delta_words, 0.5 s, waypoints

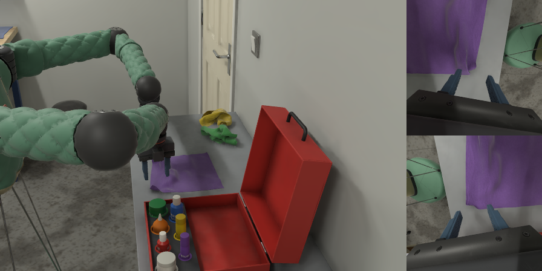R -143 763 1257, -1 100 9, 95 -2 31, 57. L -177 763 1457, 3 100 -9, -100 3 1, 57. Base. Camera 831, 0 45 90, 100 -1 0

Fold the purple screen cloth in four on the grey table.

R right 1 up 14 near 10 tipnear 5 cw 3 tipright 1 close 1 L left 3 up 15 away 12 tipaway 5 ccw 8 tipleft 2 close 1
